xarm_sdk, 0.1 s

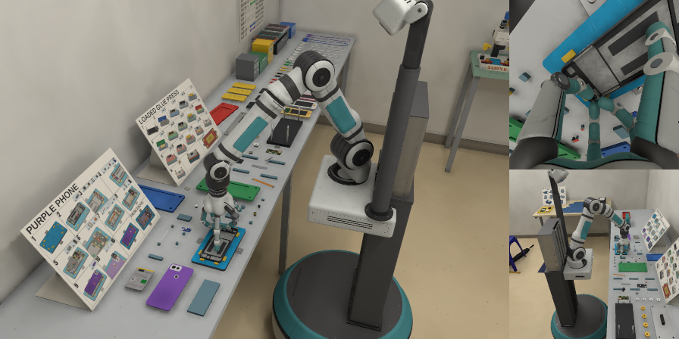R 445 298 19, 0 -1 -100, 100 -4 0, 13, tips 0 -15 133, 102 -33 138, 8 12 133, -8 12 132, -103 -33 138. Base. Camera 19 1341 1033, 23 -79 -57, -96 -29 1
arm.set_servo_cartesian([444.9, 297.6, 19.4, 179.8, 0.4, 87.5])
arm.set_gripper_position(68)
arm.move_thumb(0.0, -14.6, 132.6)
arm.move_index(101.5, -33.2, 137.8)
arm.move_middle(8.3, 11.6, 132.8)
arm.move_ring(-8.0, 11.7, 132.4)
arm.move_little(-102.9, -33.2, 137.6)
base.move(0.0, 0.0, 0.0)

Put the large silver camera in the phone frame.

arm.set_servo_cartesian([445.4, 297.4, 17.1, 179.7, 0.3, 87.5])
arm.set_gripper_position(50)
arm.move_thumb(0.0, -13.6, 131.9)
arm.move_index(101.5, -33.3, 137.7)
arm.move_middle(7.5, 10.6, 131.2)
arm.move_ring(-7.2, 10.4, 131.3)
arm.move_little(-103.1, -33.5, 137.3)
base.move(-0.1, 0.3, 0.0)
